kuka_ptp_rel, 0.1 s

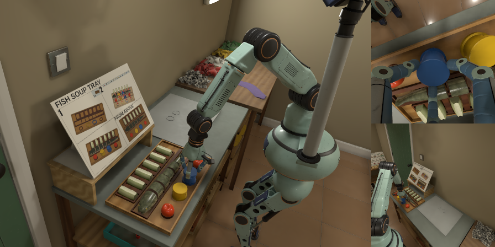R joints -47 44 101 -11 31 17, 331 377 69, 1 0 -100, 78 63 0, 53, tips 0 -34 147, 30 17 146, -31 17 147. Torso joints 291. Base. Camera 93 1206 885, 27 -78 -56, -91 -40 11

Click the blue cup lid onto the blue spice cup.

PTP_REL {A1 0.02, A2 0.11, A3 -0.01, A4 -0.02, A5 -0.10, A6 0.01}
GRIP(38.8)
